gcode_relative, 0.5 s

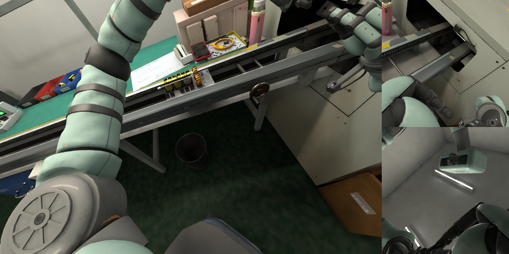R 612 36 981, 11 88 47, -84 -17 52, 0, tips 13 33 104, 14 46 105, 6 38 53. L 623 81 1002, -16 -87 -46, -81 -15 57, 9, tips 13 -24 105, 13 -54 105, 6 -37 62. Camera 291 54 1100, 35 51 -79, 55 -79 -27

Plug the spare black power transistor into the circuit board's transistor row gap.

T1 G91 G1 X0.0 Y-0.2 Z0.0
T2 G91 G1 X-2.2 Y-8.8 Z-3.9 A0.3 B0.1 C0.0 S8.9
